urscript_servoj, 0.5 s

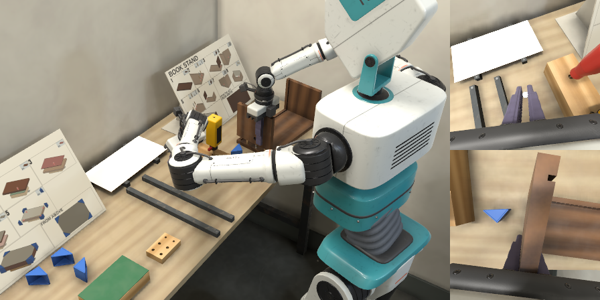R joints 100 12 -126 71 112 -62 44, 538 -89 863, 0 0 -100, 12 -99 0, 16. L joints 74 41 -87 87 54 -63 55, 635 238 871, 50 2 -87, 4 -100 0, 13. Torso joints 387. Base. Camera -538 1021 1947, 61 -53 -59, -65 -76 0
servoj([1.7453, 0.2044, -2.1927, 1.2477, 1.9599, -1.0870, 0.7670]) # right
rq_move(224) # right
servoj([1.2830, 0.7235, -1.5123, 1.5134, 0.9355, -1.1003, 0.9686]) # left
rq_move(230) # left
set_torso([0.387])
set_base([0.000, 0.000, 0.0000])

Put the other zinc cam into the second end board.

servoj([1.7015, 0.1906, -2.1906, 1.2038, 1.9543, -1.0867, 0.7445]) # right
rq_move(255) # right
servoj([1.2827, 0.7194, -1.5124, 1.5052, 0.9383, -1.0984, 0.9643]) # left
rq_move(254) # left
set_base([0.000, 0.000, -0.0001])
